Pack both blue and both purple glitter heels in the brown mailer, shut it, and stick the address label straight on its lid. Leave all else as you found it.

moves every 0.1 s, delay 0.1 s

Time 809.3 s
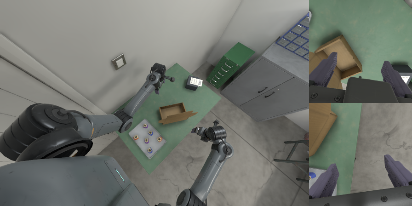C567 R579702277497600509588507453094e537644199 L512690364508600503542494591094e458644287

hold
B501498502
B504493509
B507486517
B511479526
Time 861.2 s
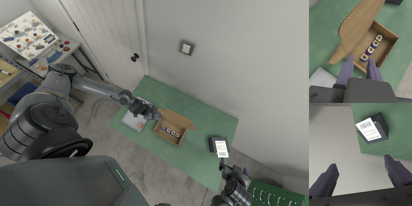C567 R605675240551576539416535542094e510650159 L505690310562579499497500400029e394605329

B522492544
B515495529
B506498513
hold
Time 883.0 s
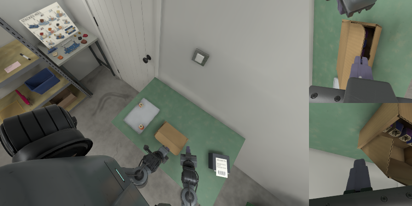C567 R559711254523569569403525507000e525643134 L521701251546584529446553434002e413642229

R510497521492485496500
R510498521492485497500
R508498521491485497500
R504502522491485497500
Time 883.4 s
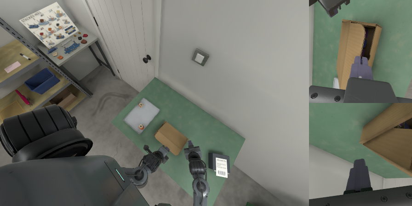C567 R563710263512577563406530482000e537645144 L521701251546584529446553434002e413642229

R500506523491485497500
R495512525491485496500
R490516527491485496500
R486520527491485497500
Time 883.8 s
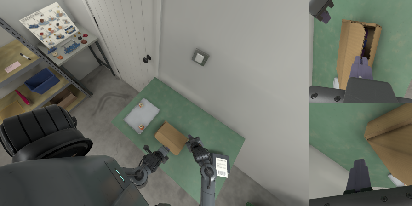C567 R563713274503584554415531457000e546646160 L521701251546584529446553434002e413642229

R484522527491485497500
R483523528492486496500
R484523526492486496500
R486524519493489497500
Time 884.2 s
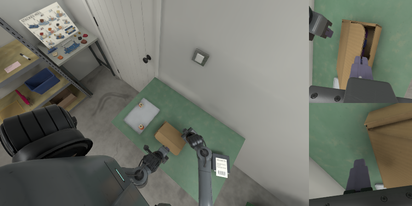C567 R557723286497591542429528435000e549645180 L521701251546584529446553434002e413642229

R489524512495492498500
R493523503
R497518498
R498510496
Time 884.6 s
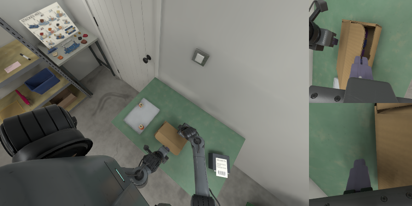C567 R552733292495594535439524425000e548641194 L521701251546584529446553434002e413642229

R499503499
hold
R500500500
L500501500
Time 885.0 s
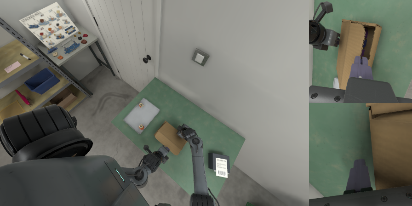C567 R551736291495594535438525425000e547642195 L521701251546584529446553434002e413642229

R498500498 L500503500503501498500
R497500497499501501500 L500506501507501495500
R497500497 L499509501510500494500
R498499498 L499511501512499493500
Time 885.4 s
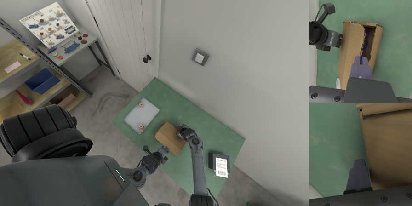C567 R551736290495594534437523426000e547642194 L521702251550579534448559438002e411642231

L500512500511498493500
R498500498500500500500 L500514501509498494500
R498500499501500499500 L501515503507499496500
R498500499502500499500 L502515504506499496500
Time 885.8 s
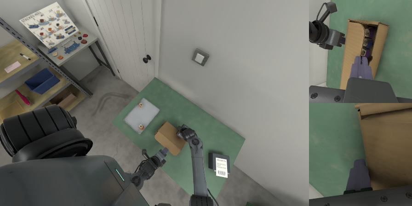C567 R551735290495594535437524426000e547642193 L520707250556569547455572447001e410642231

R498500498502499498500 L502515504505499496500
R498500498502499498500 L502515504505499497500
R499500499503500498500 L503515504505499497500
R499500499503500498500 L504514504506499496500
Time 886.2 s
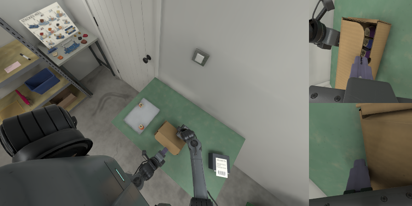C567 R551735290498593538438529427000e547643191 L520714251558562553460578453002e413643231

R499500499502500498500 L504514505506499496500
R499500499502500498500 L505513507506499496500
R499501499502500498500 L507512508506500495500
R499501499 L508510509506500495500
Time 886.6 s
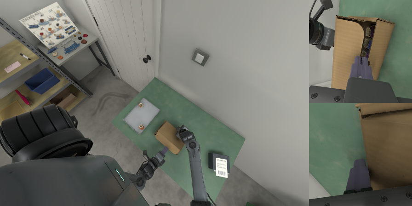C567 R551735291501591541439533428000e547643189 L522719253561553559465585460002e418644231

R499501499501500499500 L508509510505500495500
L509507511505500495500
R499501499501500499500 L508505510504500496500
L507503508503500497500
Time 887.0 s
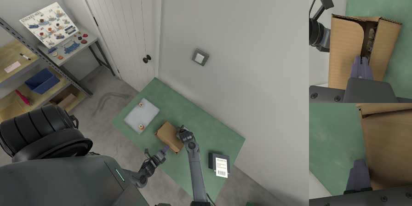C567 R551735291502591542439535428000e547644188 L525723257565543562472590467002e425646232

L504501505
hold
hold
R499502498503500499500
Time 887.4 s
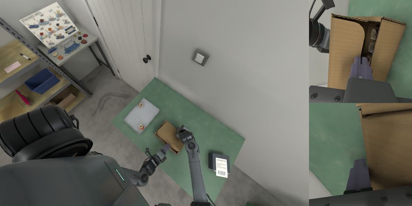C567 R551735291502590542440535428000e547644188 L526723258566541563473591468002e427646233

R499502498505500497500
R500502497506500495500 L501500501
R500502498507501494500 L501500501
R500502498508501494500 L500501500
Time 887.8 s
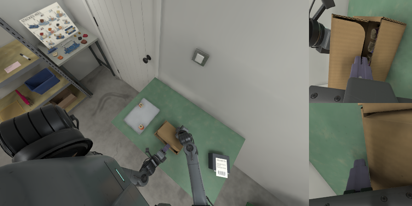C567 R551734291507588548442542431000e547644185 L526724258566542563473591468001e427646232

R500502498509500494500 L500501499
R499503498510500493500 L499500499
R500503498510500493500 L499499498
R500503497510500493500 L497498496
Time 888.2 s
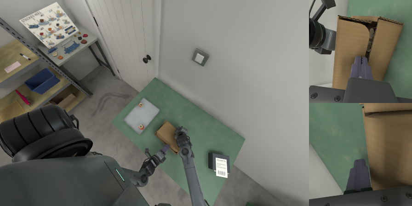C567 R551733292514581557446554436000e547645181 L525725257566542563473591468001e427646232

R500502497510501493500 L497497495
R500503497509501493500 L495498493
R499504497509500494500 L492499491
R499505497509500495500 L492499491
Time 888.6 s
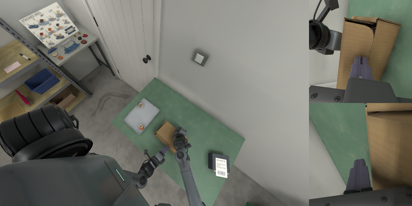C567 R552731292521574564452565442000e546646178 L524724255566541563473591468002e426646231

R499506496508501496500 L495499493
R499508496506501497500 L497499496
R498509496505500498500
hold
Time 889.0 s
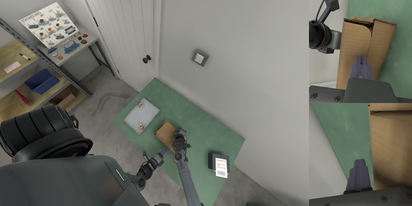C567 R552730292524570567454569445000e546646177 L522724253566541563474591468002e425645230

R498510495
hold
hold
L498500498
L497500497
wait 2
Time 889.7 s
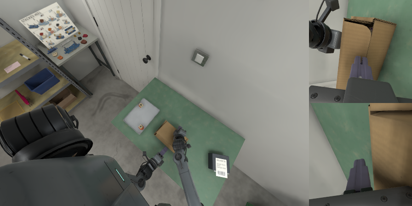C567 R552730292524570568454570445000e546646177 L522723253566541563473591468002e424645229

hold
R499510496503501499500 L499502500501500500500
R499511496502501500500 L501503502
R499511497502502502500 L503503505501501499500
R500510497500502503500 L503503506502502498500
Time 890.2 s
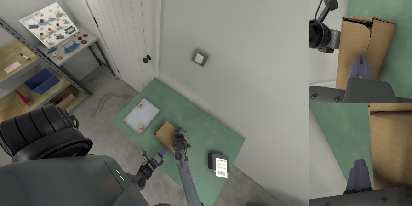C567 R552730292524571566453568444000e546646178 L522724253566540564474591469002e426645230

R500508499499502504500 L502503506
R501504500498502504500 L504502505502501499500
R501504499497501505500 L504501505
R500504499495500505500 L503501504501500499500
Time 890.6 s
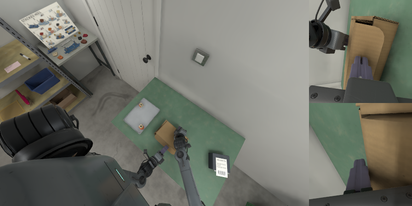C567 R552732292521576562448562442000e545646180 L523725256568537563475593472002e427646232

R499504498495500505500 L504501504501500499500
R499503498495500504500 L505500506
R499503498496500503500 L506500507
R498503498498499502500 L505501507
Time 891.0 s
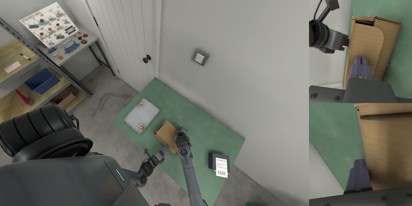C567 R552734292516581556443554438000e546645181 L525725257568536564476593474002e429646232

R497503497499499501500 L504501505
hold
hold
R498503497498500501500 L504497505
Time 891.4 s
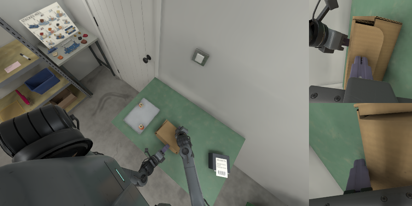C567 R553734292514582555442552437000e546645182 L525725257568536564476593474002e429646232

R498504497497500502500 L505494506499501500500
R498505497495500503500 L505491507
R497506496494500505500 L505488508499501501500
R497506495494500506500 L506487508499501501500
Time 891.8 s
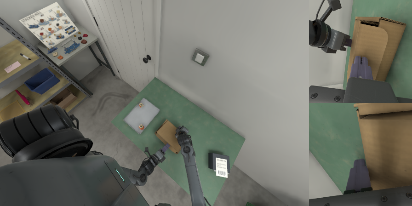C567 R553734292511585551440547435000e546645183 L526722258569537563475593473002e427646233

R496506495493500506500 L507487508498501501500
R496506495492500505500 L508487508498500502500
R496506495492499506500 L508486509498500502500
R495505494493499507500 L508488509497500502500
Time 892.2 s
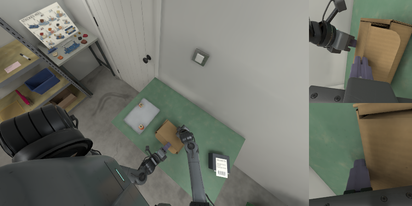C567 R553735291504590543436535432000e546644187 L527716260567541562472591470002e422646236

R494505494493499506500 L508489508496500503500
R494504494495499504500 L505490505495500504500
R495504494497499502500 L501491501495501504500
L496493496495501504500
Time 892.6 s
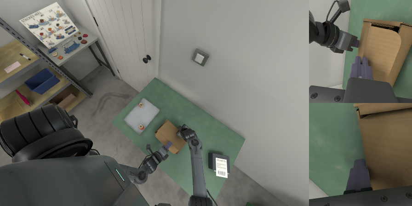C567 R552735291497593536434525429000e546643192 L528711261565549558467587464002e419646237

L493494493495500504500
L492493491495500505500
L492491491495500505500
L493490492495500504500
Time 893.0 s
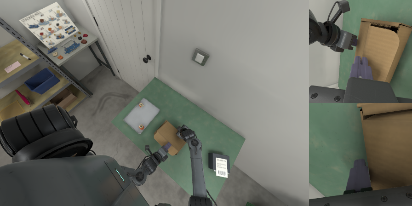C567 R551736290496594535434524429000e546643192 L526708259561558554460582458002e415645236

L492491491495500504500
L492493491496500504500
L491495490497500504500
L491496489497500503500
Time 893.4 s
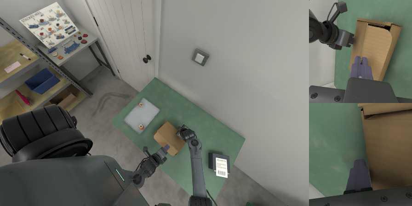C567 R551736290496594535434524429000e546643192 L522705255557565550456576452002e411643234

L490496489497500502500
L491498491498500502500
L494499494499500501500
hold
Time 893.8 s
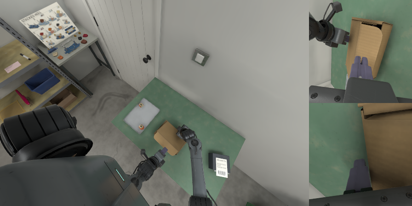C567 R551736290496594535434524429000e546643192 L518703250555569547453572450002e409641231

hold
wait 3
L501500501
L502500501
hold
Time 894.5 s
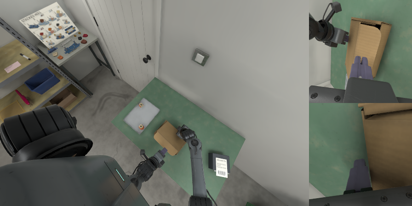C567 R551736290497594535434524429000e546643192 L518703250555569547453572449002e408641231

hold
hold
L497505499502501498500
R500500500501500499500 L495511498505501494500
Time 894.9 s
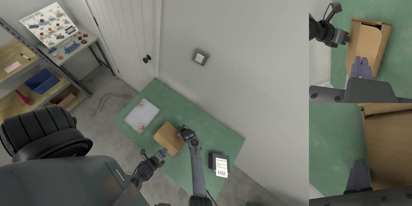C567 R551736290497594535434524429000e546643192 L518703250555568548453573450002e408641231

R500499500501501499500 L493516498507501492500
R500499499501501498500 L493518497508502491500
R501499500502501498500 L493518497508503490500
R500499500502500498500 L494516498507502491500
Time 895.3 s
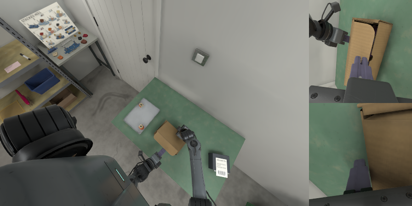C567 R551736290499593537434527430000e546643191 L515710249564555553462583459002e407641234

L500513501505501495500
R500499501501501499500 L506509505503500498500
R500500500501501499500 L507506506501500499500
R499500499501500499500 L506505505
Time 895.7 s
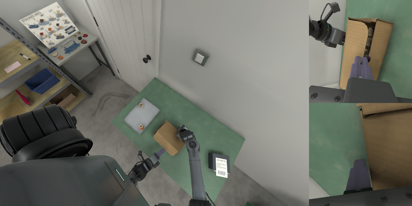C567 R551735290501592539434530431000e546644189 L516715250569547555467588466002e409643235

R499500500501500499500 L505506505501500500500
R500500500501500499500 L504506504502499499500
R500500500501500499500 L504508504502499499500
R500500499501500499500 L506509505502499499500
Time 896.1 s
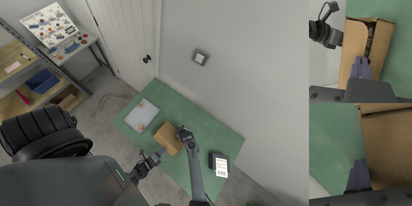C567 R551735290502592540435532431000e546644188 L518718252569545557469589467002e412644235

R500500499502500498500 L507509507502499498500
R500500499502500498500 L507508507502498498500
R500500499502500498500 L507508508502499499500
R500500500 L508508509502500499500
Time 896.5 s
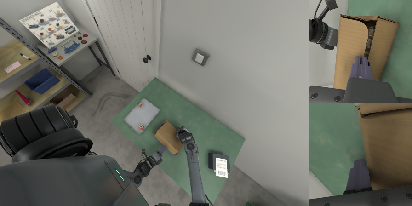C567 R551735290505590543435535432000e546644187 L521722255569542560472591469002e418645234

R499500500501500499500 L508507510502500499500
R500500500502500498500 L508505510502500499500
L508503508501500499500
R499501499 L506502506
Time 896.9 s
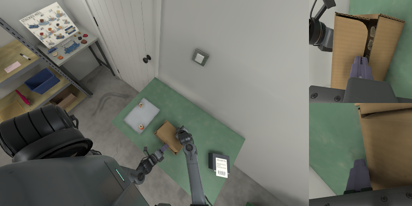C567 R551735290507589545436539433000e546645185 L524725258570539561473592472002e424646235

L504501504500500499500
hold
L501501500500500500500
hold
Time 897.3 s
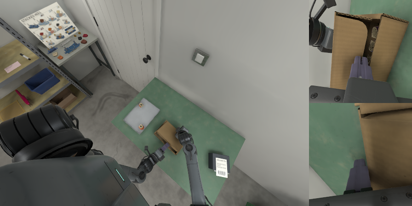C567 R551735290507589545436539433000e546645185 L525725260570538561474593472002e425647235

L501500500
R499501500501500499500
R499501500502500498500
R499501499504500497500
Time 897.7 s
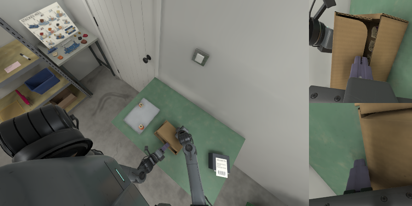C567 R551735290508589546437540434000e546645185 L525725260570538561474593472002e426647235

R499501500506500495500
R500501499507500493500 L500500500
R500501499508500493500
R500502499508500493500
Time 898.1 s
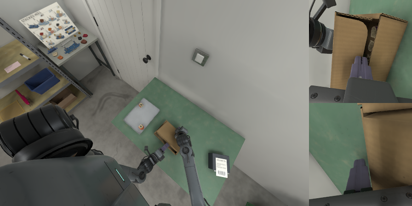C567 R552734291514584552440549437000e546645182 L525725260570538561474592472001e426647235

R499503499509500493500 L500498500
R499503499509501493500
R499504498508501494500
R499505498507500495500 L501498500
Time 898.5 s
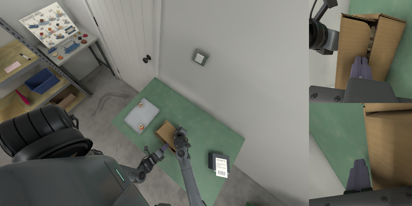C567 R552732291522578559446560441000e546646180 L525726259570539561473592472001e425647235

hold
hold
hold
R499506498506501497500
